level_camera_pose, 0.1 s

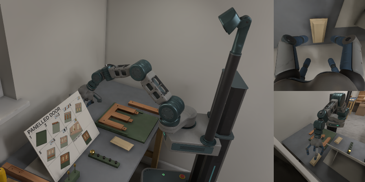R -289 944 1367, -51 86 8, -81 -44 -39, 99, tips 0 -59 157, 59 0 157, 0 59 157, -59 0 157. Base. Camera 1850, 5 51 86, 100 -10 0
R428736592449586508419456461099t500500500i500500500m500500500r500500500 B500500500

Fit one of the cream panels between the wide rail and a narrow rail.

R428740591461592506414466461100r499500500
